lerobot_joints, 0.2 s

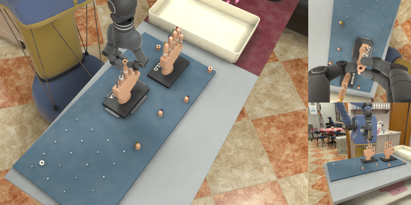R joints 140 19 -127 111 -56 36 -27, 687 -41 259, 2 0 -100, -90 -43 -2, 6, tips 0 -16 158, 15 11 160, -15 13 160. Torso joints 613. Camera 1225 -416 1101, -37 36 -85, 63 78 6
{"j1.pos": 139.5, "j2.pos": 18.7, "j3.pos": -126.9, "j4.pos": 111.2, "j5.pos": -56.3, "j6.pos": 35.8, "j7.pos": -27.3, "grip.pos": 4, "thumb_x.pos": 0.0, "thumb_y.pos": -16.1, "thumb_z.pos": 158.3, "index_x.pos": 15.2, "index_y.pos": 11.0, "index_z.pos": 159.9, "middle_x.pos": -15.2, "middle_y.pos": 12.9, "middle_z.pos": 160.5, "t1.pos": 612.7}

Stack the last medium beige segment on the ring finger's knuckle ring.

{"j1.pos": 139.9, "j2.pos": 20.4, "j3.pos": -125.8, "j4.pos": 113.1, "j5.pos": -58.0, "j6.pos": 35.9, "j7.pos": -28.3, "grip.pos": 0, "thumb_x.pos": 0.0, "thumb_y.pos": -14.3, "thumb_z.pos": 157.1, "index_x.pos": 15.2, "index_y.pos": 9.2, "index_z.pos": 159.0, "middle_x.pos": -15.2, "middle_y.pos": 8.9, "middle_z.pos": 158.5, "t1.pos": 612.8}
